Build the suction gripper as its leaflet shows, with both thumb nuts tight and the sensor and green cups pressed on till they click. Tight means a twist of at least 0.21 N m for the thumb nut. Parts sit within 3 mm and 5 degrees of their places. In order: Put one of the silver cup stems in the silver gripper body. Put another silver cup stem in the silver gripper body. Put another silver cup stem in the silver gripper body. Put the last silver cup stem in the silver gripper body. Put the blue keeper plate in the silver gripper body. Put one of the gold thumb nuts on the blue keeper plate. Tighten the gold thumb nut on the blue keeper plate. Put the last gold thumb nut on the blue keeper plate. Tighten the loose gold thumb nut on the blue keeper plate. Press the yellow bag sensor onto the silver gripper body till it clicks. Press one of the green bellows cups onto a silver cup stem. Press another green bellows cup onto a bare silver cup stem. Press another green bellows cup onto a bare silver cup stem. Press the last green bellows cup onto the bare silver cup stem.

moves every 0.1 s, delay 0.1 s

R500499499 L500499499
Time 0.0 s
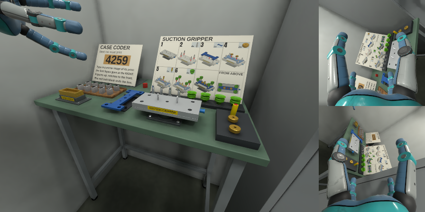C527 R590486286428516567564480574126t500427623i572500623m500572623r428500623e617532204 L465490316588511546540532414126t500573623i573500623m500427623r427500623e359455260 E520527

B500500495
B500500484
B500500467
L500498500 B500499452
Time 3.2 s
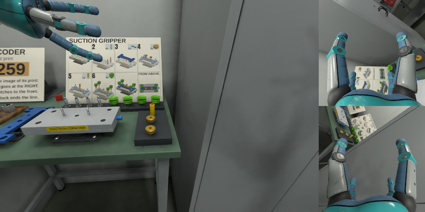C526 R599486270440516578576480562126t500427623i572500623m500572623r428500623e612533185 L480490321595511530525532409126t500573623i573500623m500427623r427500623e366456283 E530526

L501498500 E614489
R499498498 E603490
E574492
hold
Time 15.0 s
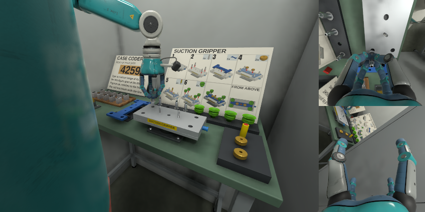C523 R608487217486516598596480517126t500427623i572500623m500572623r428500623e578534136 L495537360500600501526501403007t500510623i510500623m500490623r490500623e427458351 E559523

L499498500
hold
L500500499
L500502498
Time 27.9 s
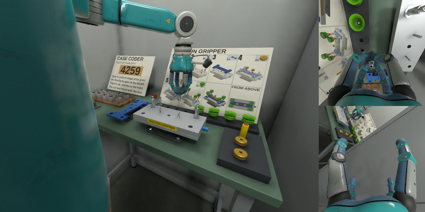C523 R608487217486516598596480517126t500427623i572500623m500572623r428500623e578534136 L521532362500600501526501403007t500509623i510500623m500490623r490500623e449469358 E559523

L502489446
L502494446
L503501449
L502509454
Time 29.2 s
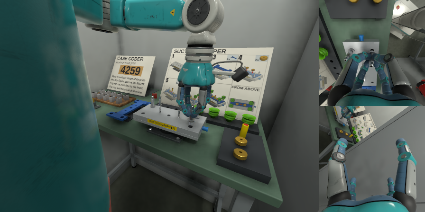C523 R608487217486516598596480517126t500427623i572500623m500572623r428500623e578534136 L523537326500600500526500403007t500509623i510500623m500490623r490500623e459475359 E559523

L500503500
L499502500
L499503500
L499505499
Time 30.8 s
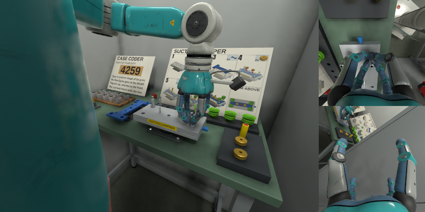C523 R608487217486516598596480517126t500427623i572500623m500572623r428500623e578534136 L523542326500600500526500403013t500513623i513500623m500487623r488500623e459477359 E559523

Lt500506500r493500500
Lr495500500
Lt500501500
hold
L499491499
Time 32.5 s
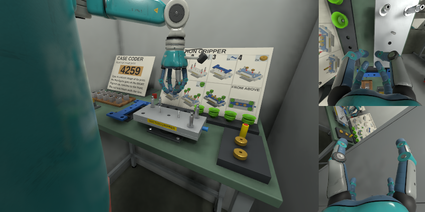C523 R608487217486516598596480517126t500427623i572500623m500572623r428500623e578534136 L511532363500600500527500404024t500519623i519500623m500481623r481500623e439465356 E559523

L485510547
L485512544
L486513539
L489514530
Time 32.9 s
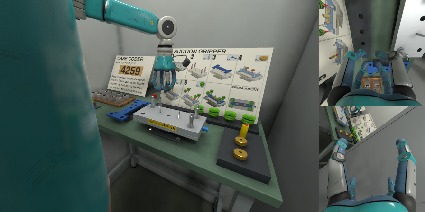C523 R608488217486516598596480517126t500427623i572500623m500572623r428500623e578534136 L504537383500600500527500404024t500519623i519500623m500481623r481500623e439468356 E559523

L493513519
L496510509
L499504503
hold
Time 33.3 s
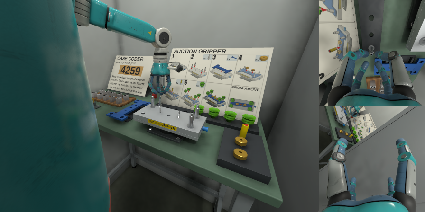C523 R608488217486516598596480517126t500427623i572500623m500572623r428500623e578534136 L501543390500600500527500404024t500519623i519500623m500481623r481500623e440470357 E559523

hold
hold
hold
L499504500
L499512500
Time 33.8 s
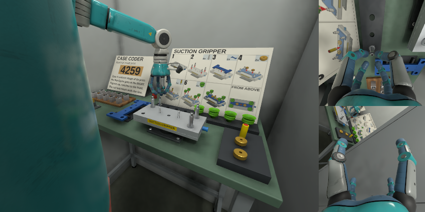C523 R608488217486516598596480517126t500427623i572500623m500572623r428500623e578534136 L502544390500600500527500404024t500519623i519500623m500481623r481500623e440471357 E559523

L499517500
L499518500t500496500i495500500m500505500r504500500
L499514499t500495500r505500500
L499508499t500495500i495500500m500506500
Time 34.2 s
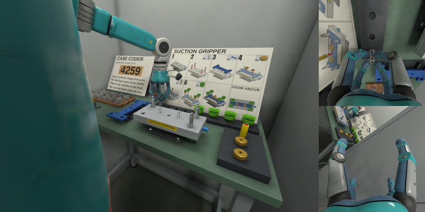C523 R608488217486516598596480517126t500427623i572500623m500572623r428500623e578534136 L501552390500600500527500404019t500516623i516500623m500484624r483500623e441474357 E559523

L500503500t500495500i494500500m500506500r505500500
Lt500495500i494500500m500506500r505500500
Lt500495500i494500500m500506500r505500500
Lt500500499i499500499m500502499r505500500
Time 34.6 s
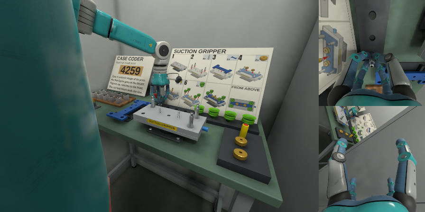C523 R608488217486516598596480517126t500427623i572500623m500572623r428500623e578534136 L501553390500600500527500404009t500511624i512500624m500489624r488500624e441475357 E559523

L499496500t500497498i495500497m500505497r503500498
L499486500t500492495i488500493m500512493r510500494
L500474498t500487494i482500490m500518490r515500491
L498462494t500490495i485500492m500514492r512500493
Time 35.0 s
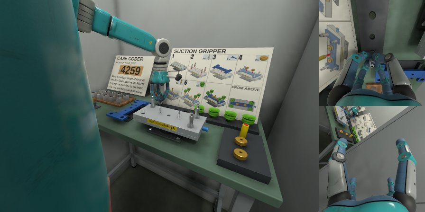C523 R608488217486516598596480517126t500427623i572500623m500572623r428500623e578534136 L501549390500600500527500404008t500511623i511500623m500490623r490500623e441474357 E559523

L496455489
L493455480
L490460471
L488467464t500490495m500515492r513500493
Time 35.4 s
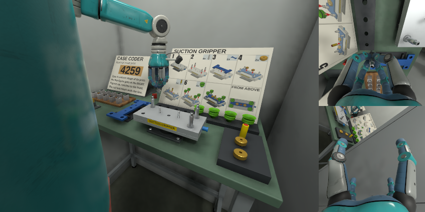C523 R608488217486516598596480518126t500427623i572500623m500572623r428500623e578534136 L499529382500600501527501404007t500510623i510500623m500490623r490500623e433462354 E559523

L486474459t500489494i484500491m500516491r515500492
L485483455t500488493i482500489m500518489r516500490
L484491453499500500500t500487493i481500489m500519489r517500490
L484502454
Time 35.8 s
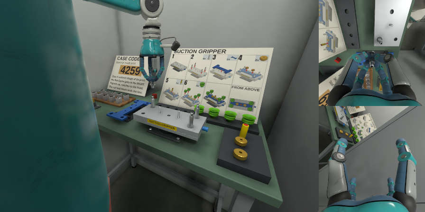C523 R608488217486516598596480518126t500427623i572500623m500572623r428500623e578534136 L493522363500600501526501404007t500510623i510500623m500490623r490500623e423453348 E559523

L486513457
L489522467t500489494i484500491m500516491r514500492
L492527478t500491495i486500493m500514493r512500494
L495525487
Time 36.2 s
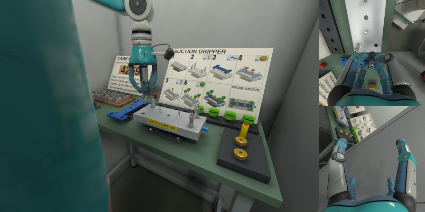C523 R608488217486516598596480517126t500427623i572500623m500572623r428500623e578534136 L488531348500600500527500404007t500510623i510500623m500490624r490500623e421451345 E559523

L498518495
L499509499m500514492r512500493
hold
hold
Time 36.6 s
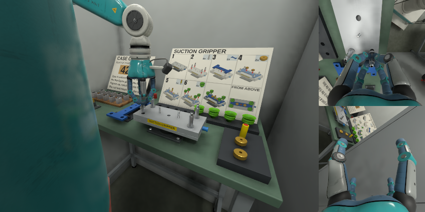C523 R608488217486516598596480517126t500427623i572500623m500572623r428500623e578534136 L488537346500600500527500404007t500510623i510500624m500490624r490500623e422453347 E559523

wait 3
L500498500
hold
hold
L500501500
L500503500
L500503500
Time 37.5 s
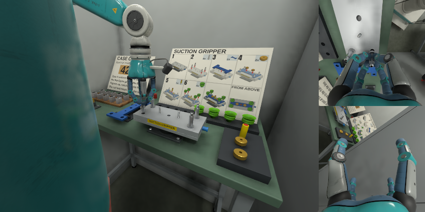C523 R608488217486516598596480517126t500427623i572500623m500572623r428500623e578534136 L488537347500600500526500404007t500510623i510500624m500490624r490500623e422453347 E559523

L499503500
L499504500
L499505500
L500505500
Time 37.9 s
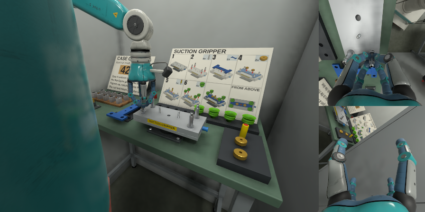C523 R608488217486516598596480517126t500427623i572500623m500572623r428500623e578534136 L488540347500600500526500404007t500510623i510500624m500490624r490500623e422455348 E559523

L500504500
L500502500
hold
L499499500t500490495i485501492m501514492r513501493
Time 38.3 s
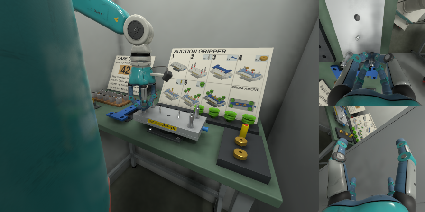C523 R608488217486516598596480517126t500427623i572500623m500572623r428500623e578534136 L488542347500600500526500404007t500510623i510500624m500490624r490500623e423456348 E559523

Li486501492m501513492r512501493
Lt500492496i489501494m501511494r510501495
Lt500497498i496500498m500504498r503500498
Lt500501500i501500500m500499500r499500500
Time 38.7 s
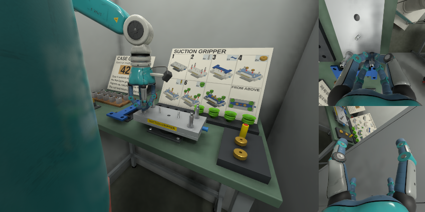C523 R608488217486516598596480517126t500427623i572500623m500572623r428500623e578534136 L488542347500600500526500404007t500511623i510500624m500490623r490500623e423455348 E559523

Lt500502500i502500500m500498500r498500500
Lt500503500i503500500m500497500r497500500
Lt500504500i504500500m500496500r496500500
Lt500507500i507500500m500493500r493500500
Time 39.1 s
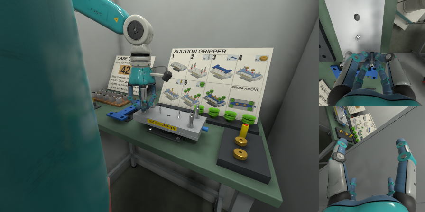C523 R608488217486516598596480517126t500427623i572500623m500572623r428500623e578534136 L488542347500600500526500404012t500513624i512500624m500488624r487500623e423455348 E559523

Lt500505499i506500499r495500500
hold
Li502500500
L500496499
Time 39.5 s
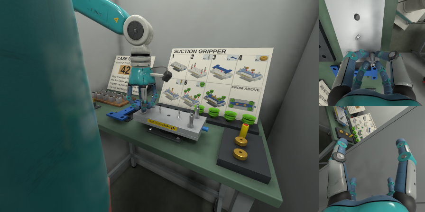C523 R608488217486516598596480517126t500427623i572500623m500572623r428500623e578534136 L488542347500600500526500404024t500519623i519500623m500482624r482500623e423455348 E559523

L500486499
L500475500500499500500t500504501i504500500m500495500r495500500
L500471500500493500500t500513500i513500499m500487499r487500500
L498471502500484500500t500520500i521500499m500479499r479500500
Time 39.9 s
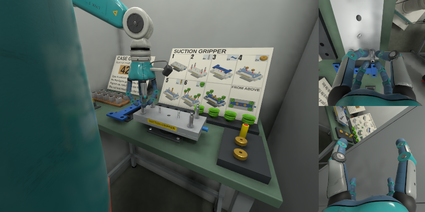C523 R608488217486516598596480517126t500427623i572500623m500572623r428500623e578534136 L488535347500600500528500404029t500521623i521500623m500479624r479500623e421451346 E559523

L492478513500475500500t500517500i518500500m500482500r481500500
L485486526500467500500i512500500m500488500r488500500
L480497534500464500500t500504500e489493490
L479505537500464500500
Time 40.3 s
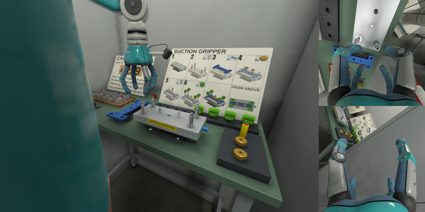C523 R608488217486516598596480517126t500427623i572500623m500572623r428500623e578534136 L483527355500600500565500424066t500540623i540500623m500461623r460500623e417447341 E559523

L479511537500464500500
L479517535500464501500
L481523532501464501500
L485528526501465501500
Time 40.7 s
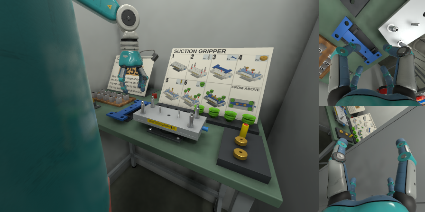C523 R608487217486516598596480517126t500427623i572500623m500572623r428500623e578534136 L474534370500600500595500469069t500541623i541500623m500459623r459500623e417448342 E559523

L489530518501468500500
L493529511501472500500
L496522505501478500500
L498515502500484500500
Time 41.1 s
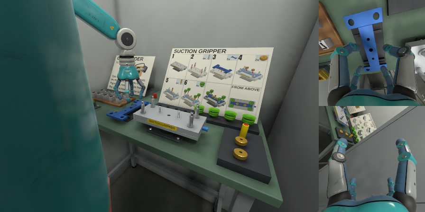C523 R608487217486516598596480517126t500427623i572500623m500572623r428500623e578534136 L470547378500600500599500515069t500541623i541500623m500459623r459500623e419453346 E559523

L499507500500491500500
hold
hold
hold
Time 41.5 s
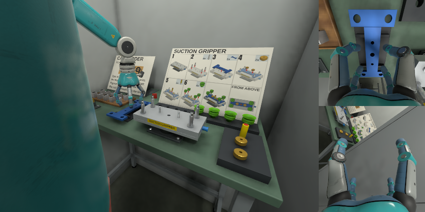C523 R608487217486516598596480517126t500427623i572500623m500572623r428500623e578534136 L470550378500600500596500527069t500541623i541500623m500459623r459500623e420454346 E559523

L500501499
L500504498
L499505498
L499504498
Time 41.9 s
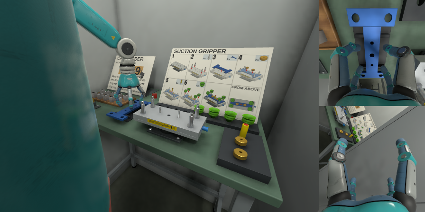C523 R608487217486516598596480517126t500427623i572500623m500572623r428500623e578534136 L470552377500600500597500526069t500541623i541500623m500459623r459500623e420455347 E559523

L499505499
L500507499t500496500i496500500m500504500r504500500
L500507500t500495500i495500500m500505500r505500500
L499505500t500495500m500505500r505500500
